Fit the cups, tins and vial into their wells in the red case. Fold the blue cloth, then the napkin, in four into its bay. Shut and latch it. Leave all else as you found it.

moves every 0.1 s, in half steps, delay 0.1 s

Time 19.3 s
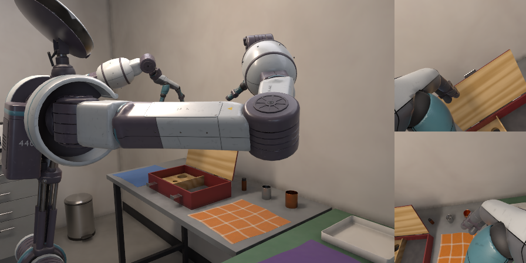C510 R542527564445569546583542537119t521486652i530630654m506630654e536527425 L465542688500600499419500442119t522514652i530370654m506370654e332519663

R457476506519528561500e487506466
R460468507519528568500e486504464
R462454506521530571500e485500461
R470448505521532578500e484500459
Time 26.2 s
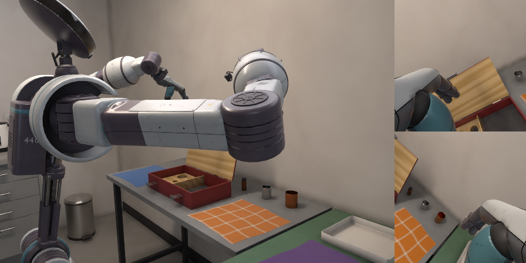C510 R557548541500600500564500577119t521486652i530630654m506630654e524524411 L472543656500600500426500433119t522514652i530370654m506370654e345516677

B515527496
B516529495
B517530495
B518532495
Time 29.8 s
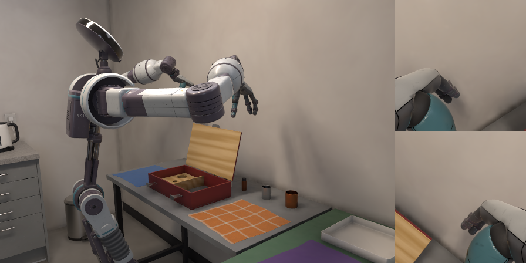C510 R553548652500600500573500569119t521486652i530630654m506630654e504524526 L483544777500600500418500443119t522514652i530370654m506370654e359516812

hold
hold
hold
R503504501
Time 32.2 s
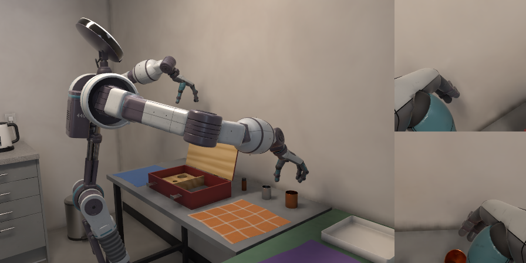C510 R604625624496596527599501511084t522506654i530610655m506611654e502546526 L483543776500600500418500443119t522514652i530370654m506370654e359516812

R509526496
R502508499
hold
hold
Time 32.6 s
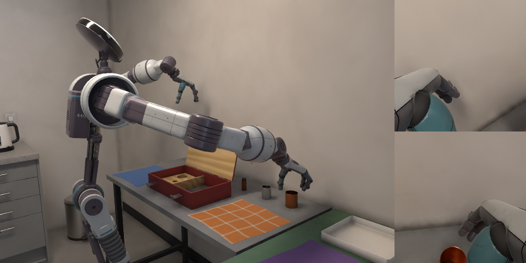C510 R607632623498595530600500506084t522506654i530610655m506611654e502549527 L483543776500600500418500443119t522514652i530370654m506370654e359516812

R501516504
R501534508t500499499m500498500
R499542509t500498500i500501500m500499500
R499540509t500505500i500497500m500497500
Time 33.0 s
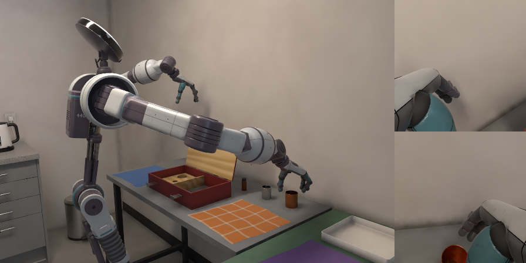C510 R607637624498595530600500506084t522506653i530610655m506610654e503552529 L483543776500600500418500443119t522514652i530370654m506370654e359516812

R500536506t500501500i500501500m500499500e508510514
R498530505t500503500i500497500m500498500
R499516503t500505500i500497500m500497500
Rt500516500i500490500m500494500
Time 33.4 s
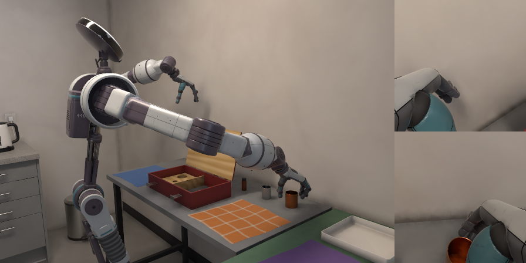C510 R607643625499595530600500506081t522507653i530610655m506608654e504553531 L483543776500600500418500443119t522514652i530370654m506370654e359516812

Rt500500499i500501500m499500500
Rt500501500i500499500m500498500
Rt500508499i500493499m500493499
Rt500503500i500497499m500496500
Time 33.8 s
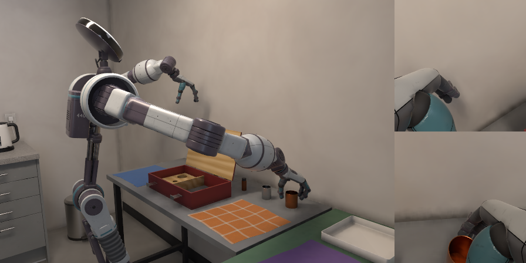C510 R607644625499595530600500506071t522514653i530605655m506605654e504554531 L483543776500600500418500443119t522514652i530370654m506370654e359516812

Rt500505500i500496500m500495500
Rt500504500i500496500m500495500
Rt500508500i500491500m500491500
Rt500510500i500489500m500489500
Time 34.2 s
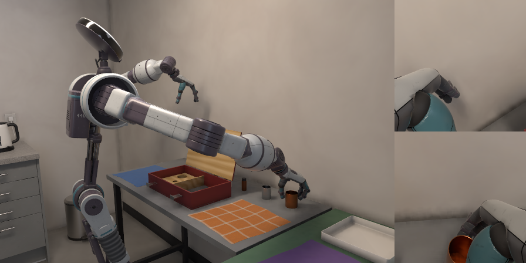C510 R607644625499595530600500506058t522520653i530599655m506598654e504554531 L483543776500600500418500443119t522514652i530370654m506370654e359516812

Rt499500500i500499500m501500500
Rt500510498i500495499m500499499
Rt501521496i500489498m500496498
Rt502526494i500485497m500492498
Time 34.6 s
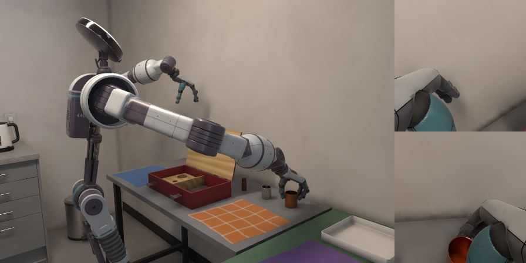C510 R607644625499595530600500506053t521522653i530595655m506595655e504554531 L483543776500600500418500443119t522514652i530370654m506370654e359516812

hold
Rt502525495i499482497m501490498
R500500500
hold
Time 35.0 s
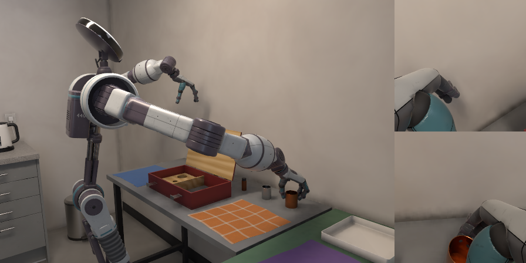C510 R607644625499595530600500506050t522525653i530594654m506595654e504554531 L483543776500600500418500443119t522514652i530370654m506370654e359516812

R498496501t502526494
R490478502
R476460505
R446452510
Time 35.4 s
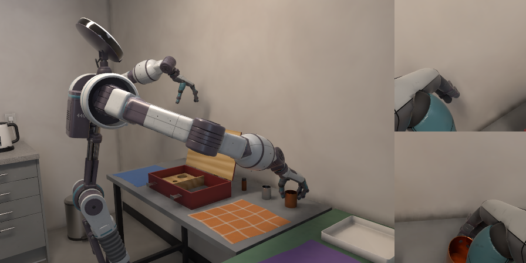C510 R606643626499595530600500506050t522524653i530594655m506594654e503553530 L483544776500600500418500443119t522514652i530370654m506370654e359516812

R417454517
R402460518501498502500
R398466519
R398474519e475478467
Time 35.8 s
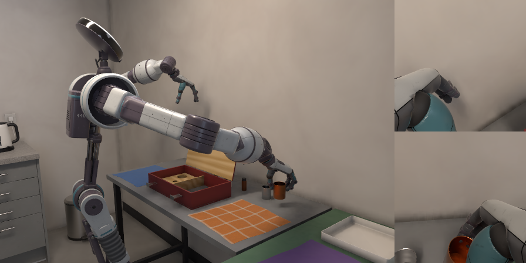C510 R590633629499595530600499506050t522524653i530594655m506594654e498549522 L483543776500600500418500443119t522514652i530370654m506370654e359516812

R398474519501498502500e476478471
R399472517e476480471
R399470515499496503500
R399466515
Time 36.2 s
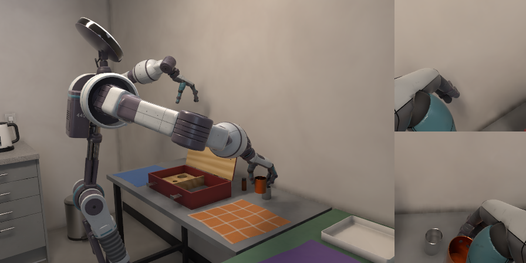C510 R569627633499595530600499506050t522524653i530594655m506594654e492544515 L483543776500600500418500443119t522514652i530370654m506370654e359516812

R403460520
R406466534
R412472549499498503500
R421480567501496502500
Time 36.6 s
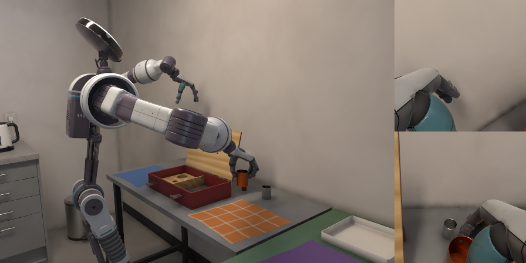C510 R545618639498595530600499508050t522524653i530594655m506594654e489543512 L483543776500600500418500443119t522514652i530370654m506370654e359516812

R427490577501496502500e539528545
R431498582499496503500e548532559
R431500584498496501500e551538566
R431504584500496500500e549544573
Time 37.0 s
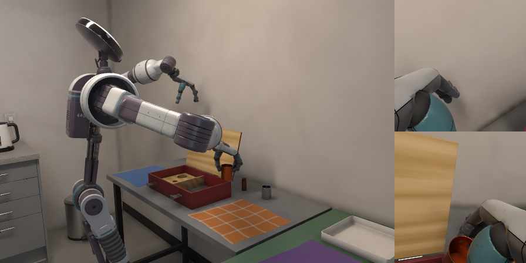C510 R529616655497595530600500510050t522524653i530594655m506594654e499550523 L483543776500600500418500443119t522514652i530370654m506370654e359516812

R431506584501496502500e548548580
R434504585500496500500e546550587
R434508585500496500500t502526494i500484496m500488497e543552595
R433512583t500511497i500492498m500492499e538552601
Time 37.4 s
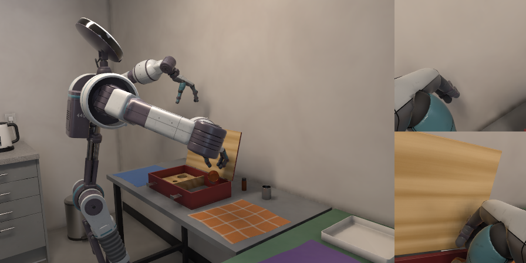C510 R516617671496595530599500512019t523544649i529579652m506587653e506558537 L483543776500600500418500443119t522514652i530370654m506370654e359516812

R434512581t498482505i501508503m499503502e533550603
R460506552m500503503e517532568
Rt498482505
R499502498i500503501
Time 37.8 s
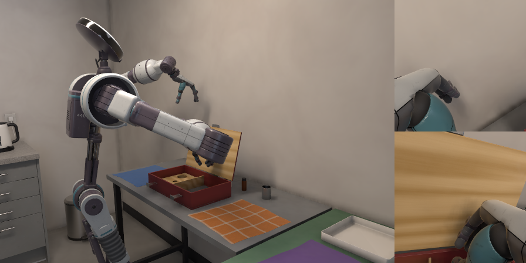C510 R504620687496595530599500513026t522537652i530582654m506585654e513568556 L483543777500600500418500443119t522514652i530370654m506370654e359516812

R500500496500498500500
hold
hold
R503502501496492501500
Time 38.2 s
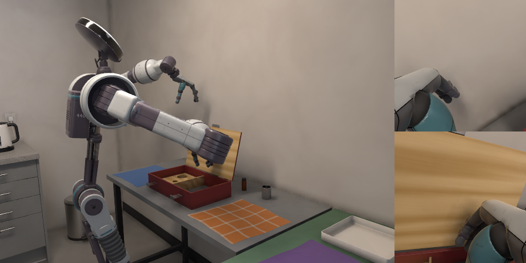C510 R504619686496595530599500514034t521531653i530585655m506586655e513568556 L483543776500600500418500443119t522514652i530370654m506370654e359516812

R506502498494482500500t500499500i500501500m500501500
R510500492492474501500t500498500i500502500
R511500489489468500500t500499500i500501500
R508498488487466501500t500497500i500502500m500502500
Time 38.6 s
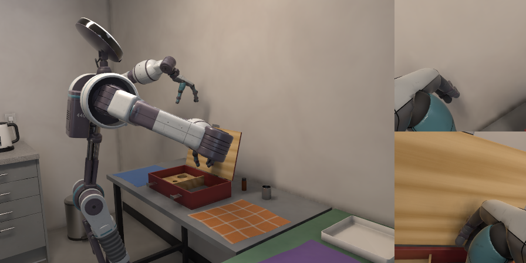C510 R505620686492597525597501526036t521530653i530586655m506586655e513565553 L483543777500600500418500443119t522514652i530370654m506370654e359516812

R506498487487466501500t500499500m500501500
R506498487489466498500t500497500i500503500m500503500e500464478
R504498483489466498500t500499500i500501500m500501500
R502496482488466496500t500497500i500503500m500503500
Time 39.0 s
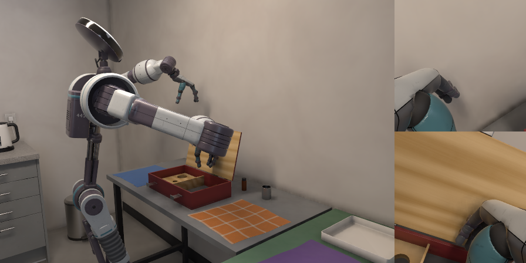C510 R506620683489599512587504549040t521528653i530588655m506588655e513558549 L483543776500600500418500443119t522514652i530370654m506370654e359516812

R499498481488466496500t500499500i500501500m500501500
R502496482490466495500t501496500i500503500m500503500
R502496482489466493500t501499500i500501500m500501500
R500498483489464493500t500497500i500503500m500503500
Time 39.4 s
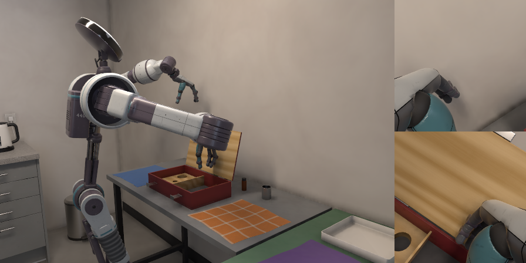C510 R506619678491600501572506569044t521526653i530590655m506591655e513552545 L483543776500600500418500443119t522514652i530370654m506370654e359516812

R500500483491466493500t500498500e499476487
R502500482491466493500
R500504483491466493500
R501504487492466490500
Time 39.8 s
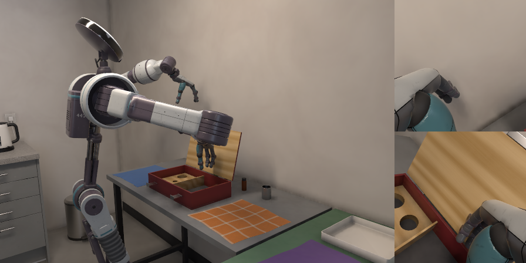C510 R507619674498600491552509585050t521523653i530593655m506593655e512548543 L483544776500600500418500443119t522514652i530370654m506370654e359516812

R503506486492466490500
R503506486492466490500
R504506488494466489500
R502508489494466489500
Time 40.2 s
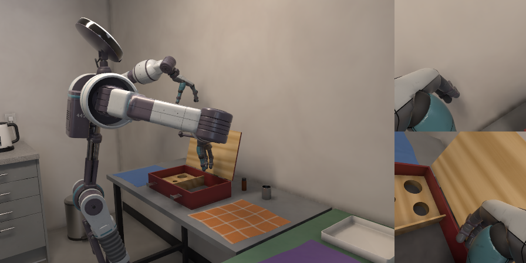C510 R508620671509599486529511595050t521523653i530593655m506594655e512545541 L483543776500600500418500443119t522514652i530370654m506370654e359516812

R502510489494466489500e498486494
R504510488496466489500e497486493
R504510488498466488500e496488489
R502514489498466488500
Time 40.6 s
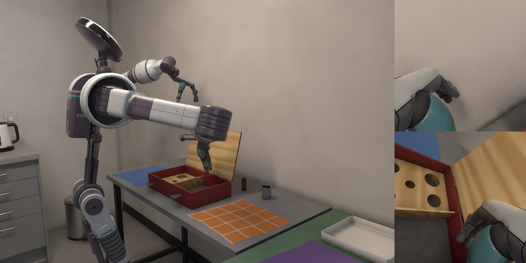C510 R509622668522597486504513599050t521523653i530593655m506594655e511543539 L483543776500600500418500443119t522514652i530370654m506370654e359515812

R505510490498466488500
R504510488499466487500
R504512488499466487500
R504512488501466487500
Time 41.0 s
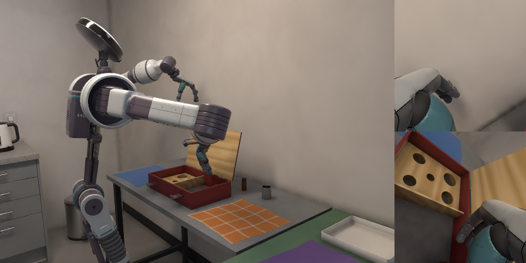C510 R510625666534594492480516597050t521523653i530593655m506594655e510542536 L483543776500600500418500443119t522514652i530370654m506370654e359516812

R506514487502466489500
R506516487502466489500
R507516489504468488500
R507520489506468487500
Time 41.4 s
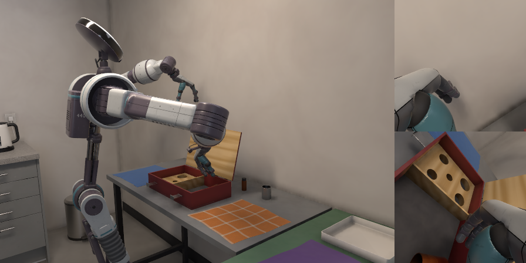C510 R512628664545589505455518587050t521523653i530593655m506594655e507540531 L483543776500600500418500443119t522514652i530370654m506370654e359516812

R507522489507466489500
R507524489507468489500e491492488
R507526491507470489500
R509526495505474492500
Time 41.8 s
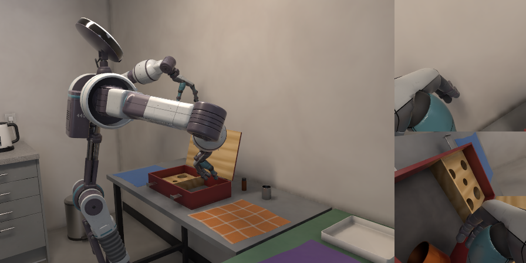C510 R513632662550585519439519577050t521523653i530593655m506594655e505540529 L483543776500600500418500443119t522514652i530370654m506370654e359516812

R505528496504478494500
R506528498504484494500
R504528500502488495500
R503516501501492497500
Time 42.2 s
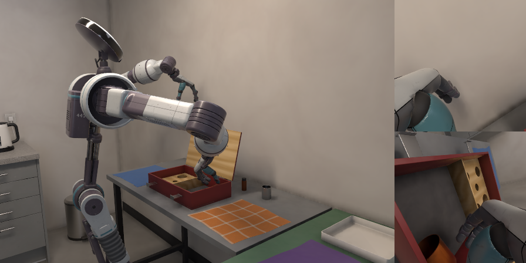C510 R515638662550581530428520566050t521523653i530593655m506594655e504540528 L483543776500600500418500443119t522514652i530370654m506370654e359516812

hold
hold
hold
R500502500
R500506500
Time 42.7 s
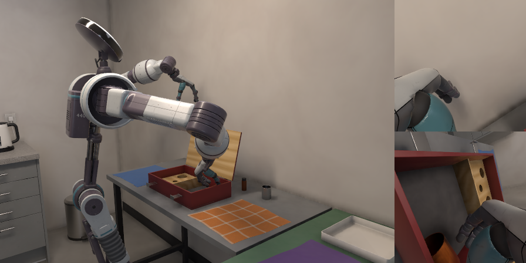C510 R515640662550580532426521564050t521523653i530593655m506594655e505540529 L483543776500600500418500443119t522514652i530370654m506370654e359516812

R500510500
R500508500
R500504500
R500502500
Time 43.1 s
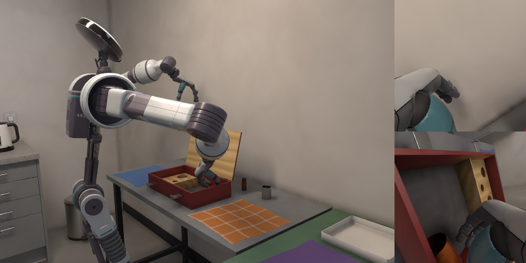C510 R515641662550580532426521564050t521523653i530593655m506594655e505541529 L483543776500600500418500443119t522514652i530370654m506370654e359516812

R497504499
hold
R498502501
R496500506
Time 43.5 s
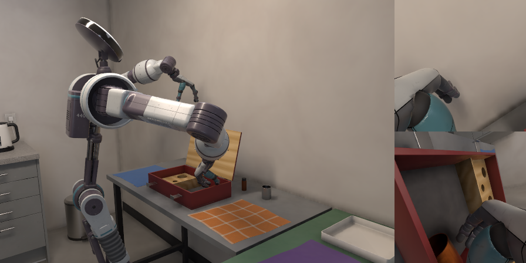C510 R515642662550580532426521564051t521523653i530593655m506594655e505541529 L483543776500600500418500443119t522514652i530370654m506370654e359516812

R489500511
R482498515
R477498519
R474500523
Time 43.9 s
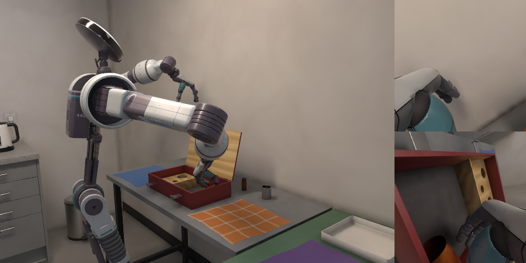C510 R513641664550580532426521564051t520522653i530593655m506594655e506542531 L483543776500600500418500443119t522514652i530370654m506370654e359516812

R473502525
R471502526
R469504527t503503501
R472506528
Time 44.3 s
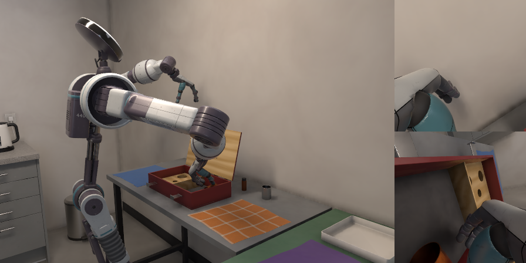C510 R507641669551580532426521564053t519520653i530593655m506594655e508545534 L483543776500600500418500443119t522514652i530370654m506370654e359516812

R473506525t504505500
R477508524t505507500
R481508518
R484506515t505503500
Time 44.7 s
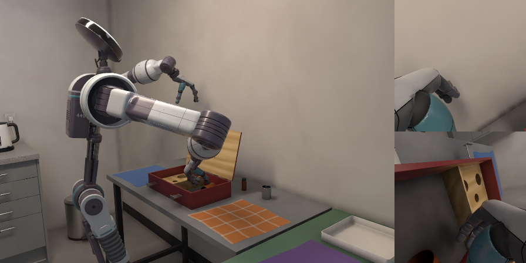C510 R501641674551580532426522564050t519523653i530593655m506594655e510550539 L483543776500600500418500443119t522514652i530370654m506370654e359516812

R489502511
hold
R498500501t500499500
Rt498497500
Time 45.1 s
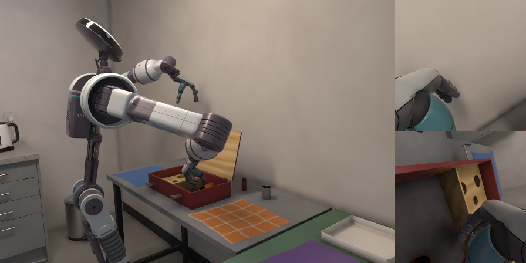C510 R498642676550580532426521564047t524526653i530593655m506594655e511552541 L483543776500600500418500443119t522514652i530370654m506370654e359516812

hold
Rt498498500
hold
R499498498t499498500i500501500m500501500
R498486494502500499500t499497500i500502500m500502500
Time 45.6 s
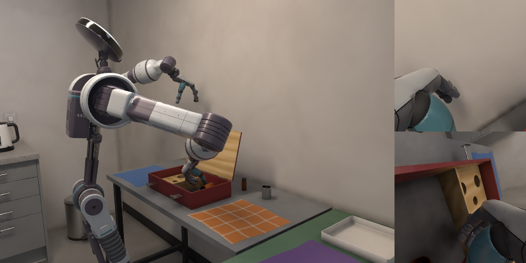C510 R498642676550580532426521564050t522523653i530593655m506594655e510552541 L483543776500600500418500443119t522514652i530370654m506370654e359516812

R497474486t500499500i500501500m500501500
R495478470505498496500t500496500i500504500m500503500
R494492455509496495500t500499500i500501500m500501500
R493502447511496494500t500496500i500504500m500504500
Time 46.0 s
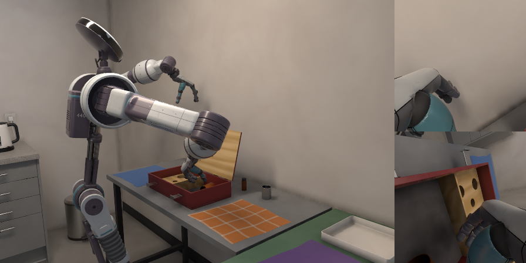C510 R497638671552578536426520564057t521520653i530597655m506596655e506549533 L483544777500600500418500443119t522514652i530370654m506370654e359516812

R496504446511498494500t500499500i499500500m500501500
R506510453509498495500t500496500i500504500m500504500
R515516462505498496500t500499500i500501500m500500499
R524522474t500496500i500504500m500503500
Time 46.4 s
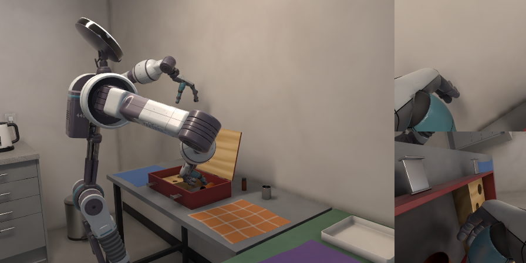C510 R498639661554573541425519564061t521517653i530599655m506599655e499547523 L483543776500600500418500443119t522514652i530370654m506370654e359516812

R528526485t500499500i500501500m500501500
R523528493500500500500t500496500i500504500m500504500
R517530500t500495500i500505500m500505500
R513528501i500504500
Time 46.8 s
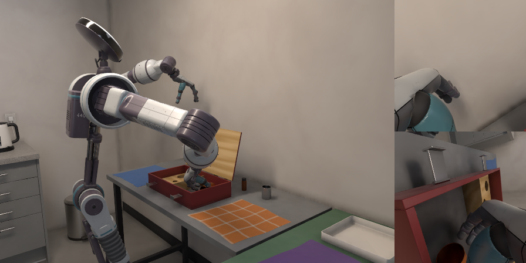C510 R503646658554573542425519564069t521514653i530603655m506603655e498547522 L483543776500600500418500443119t522514652i530370654m506370654e359516812

R508522503
R505514502
hold
hold
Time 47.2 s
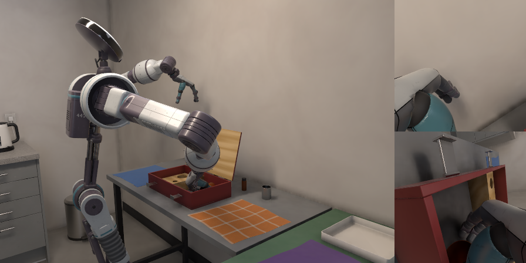C510 R505649659554573542425519564074t521511653i530605655m506605655e499548523 L483543776500600500418500443119t522514652i530370654m506370654e359516812

Rt500502500i500499500m500498500
Rt500505500i500495500m500495500
Rt500509500i500492500m500491500
Rt500511500i500489500m500489500
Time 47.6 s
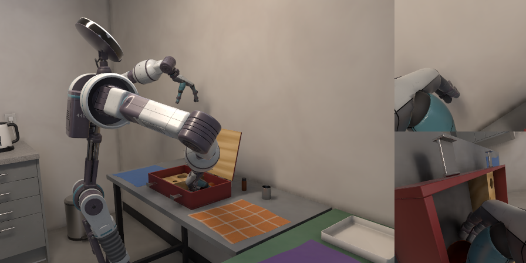C510 R505649659554573542425519564065t521516653i530600655m506600655e499548523 L483543776500600500418500443119t522514652i530370654m506370654e359516812

Rt500511500i500489500m500489500
Rt500510500i500489500m500489500
Rt500502499i500498499m500498499
Rt501514497i500493498m500497498
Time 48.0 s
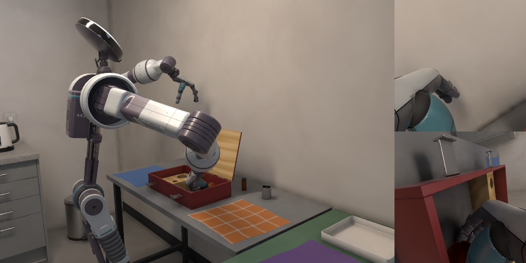C510 R505649659554573542425519564052t521520654i530592655m506592656e499548523 L483543776500600500418500443119t522514652i530370654m506370654e359516812

Rt502524495i500488497m500494497
Rt502526495i500486497m500492498
Rt502526495i500483497m500489498
hold
Rm501489497
hold
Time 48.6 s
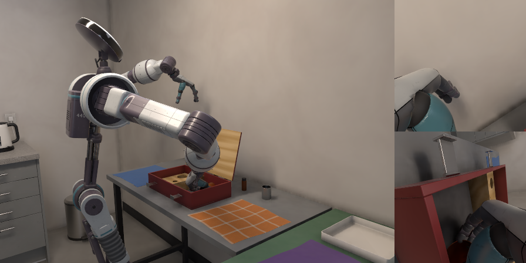C510 R505649659554573542425519564050t522522653i530592654m505593655e499548523 L483543776500600500418500443119t522514652i530370654m506370654e359516812

hold
R496490506497506503500
R493478509494514507500
R488474513492518507500
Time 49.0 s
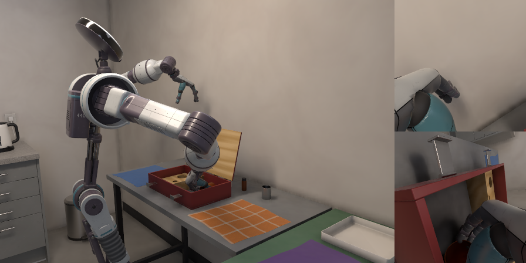C510 R504647660554575537428519567050t522522653i530592654m506593655e499549523 L483543776500600500418500443119t522514652i530370654m506370654e359516812

R489474515490518508500
R487470518489520511500
R488470519490524512500
R483468523489528515500
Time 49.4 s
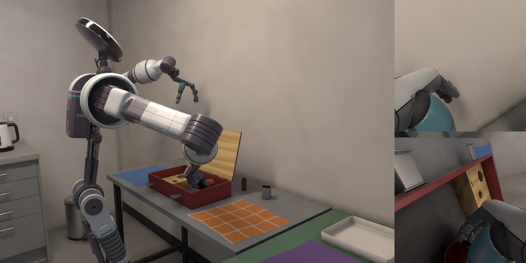C510 R501642662553581525436519574050t522522653i530592654m506593655e501550526 L483543776500600500418500443119t522514652i530370654m506370654e359516812

R482468526487530516500e530506544
R482466531489530517500
R484468530490530519500
R484472530491530521500
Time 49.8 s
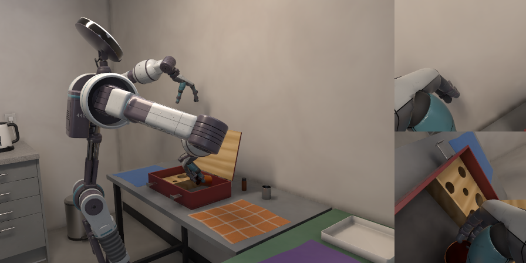C510 R497635668544590504454519587050t522522653i530592654m506593655e508553537 L483543776500600500418500443119t522514652i530370654m506370654e359516812

R482472532493530520500
R482474532494530519500
R484476532494532519500
R484478532497532520500
